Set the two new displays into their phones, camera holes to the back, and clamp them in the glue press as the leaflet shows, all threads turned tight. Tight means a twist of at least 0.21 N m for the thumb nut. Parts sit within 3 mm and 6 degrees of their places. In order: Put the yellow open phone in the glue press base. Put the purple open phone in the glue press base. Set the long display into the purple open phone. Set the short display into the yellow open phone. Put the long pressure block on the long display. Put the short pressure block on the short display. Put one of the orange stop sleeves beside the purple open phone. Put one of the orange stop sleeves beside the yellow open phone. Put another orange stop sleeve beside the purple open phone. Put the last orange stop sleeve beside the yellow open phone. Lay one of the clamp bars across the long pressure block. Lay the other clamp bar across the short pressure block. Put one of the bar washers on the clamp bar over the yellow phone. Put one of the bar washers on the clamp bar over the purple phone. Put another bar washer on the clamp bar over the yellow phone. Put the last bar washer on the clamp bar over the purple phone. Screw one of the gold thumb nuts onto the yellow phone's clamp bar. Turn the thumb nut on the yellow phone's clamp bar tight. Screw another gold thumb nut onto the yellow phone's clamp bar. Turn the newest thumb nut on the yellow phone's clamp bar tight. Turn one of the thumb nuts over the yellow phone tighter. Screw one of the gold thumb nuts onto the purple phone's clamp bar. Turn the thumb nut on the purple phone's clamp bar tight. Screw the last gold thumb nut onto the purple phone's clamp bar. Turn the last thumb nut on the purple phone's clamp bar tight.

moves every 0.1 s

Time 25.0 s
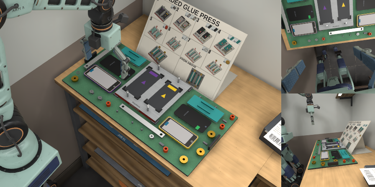C552 R477721447499600500583501445138e424614388

R500500500500500500460
R503499499500503500460
R506499497500508500460
R514503492500516500460
R522510488500526500460
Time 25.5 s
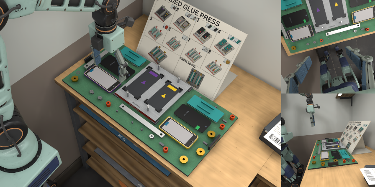C552 R482722444499600500572501430098e425614388

R530521484500535500473
R535532481500541500500
R536539481500543500500
R537542480500544500500
R537543480501544500500
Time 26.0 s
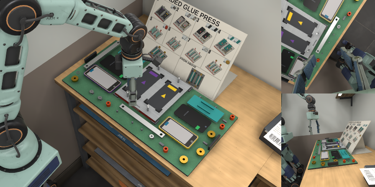C552 R499738435498600500509500400078e441619395

R537544480501544499500
R535543482500542499500
R531541484500537499500
R523532488500528499500
R515522492500518499500
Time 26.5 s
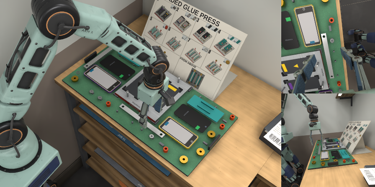C552 R517761425498600501438500421078e459629403

R508512496500510498500
hold
hold
hold
hold
B501498500
